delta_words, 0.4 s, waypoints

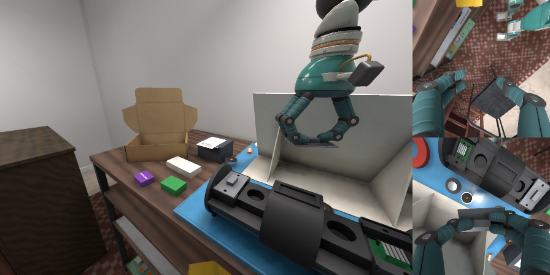R 204 99 258, 0 100 -2, -100 0 7, 23, tips 0 -20 129, 12 19 130, -12 20 130. L -297 98 112, 0 100 -1, 1 -1 -100, 53, tips 0 36 146, 12 -35 146, -12 -34 147. Base. Head -9 19. Camera 1083, 0 32 95, 100 0 0

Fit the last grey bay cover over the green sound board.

R left 1 tipaway 0 close 15t500502499i500498499m500499499 L left 1 tipaway 0 open 1t500500500i500501500m500500500 B495547384
